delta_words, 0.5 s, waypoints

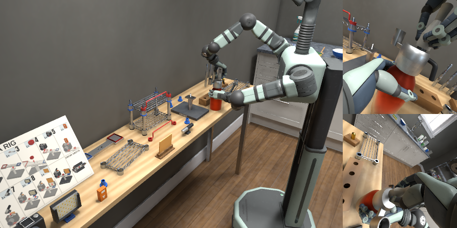R 306 688 1725, -1 100 2, 97 1 23, 19, tips 13 22 105, 18 54 106, 3 53 105, -10 48 103. L 297 794 1731, 4 27 96, 100 1 -4, 70, tips 14 4 105, 18 -81 107, 3 -78 107, -10 -81 103. Base. Camera 914, 0 49 87, 100 -1 0

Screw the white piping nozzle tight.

R right 1 tipnear 1 cw 28 open 1t501499500i500501500m500501500r500501500 L down 1 tipaway 0 close 15t498463500i499514502m500514499r500509501 B500500500
